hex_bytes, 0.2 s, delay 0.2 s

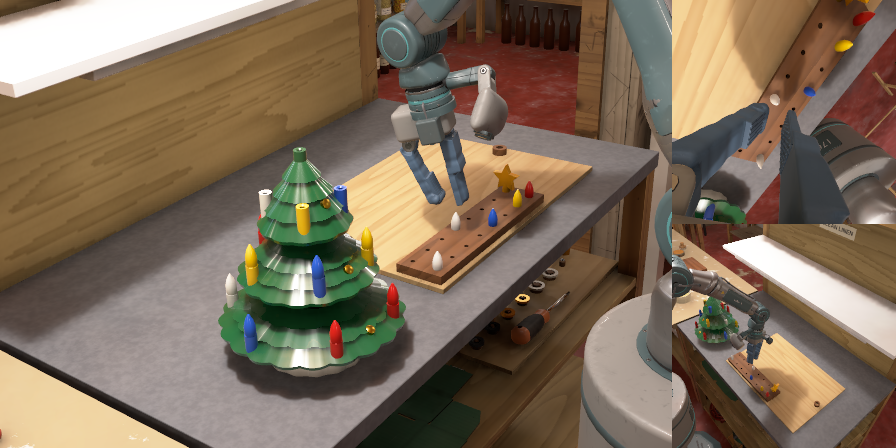R 146 604 1284, 24 97 -9, 91 -26 -33, 20. Camera 690, -3 45 89, 100 6 0

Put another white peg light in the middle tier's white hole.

81B7FE81E8137EF81AC75
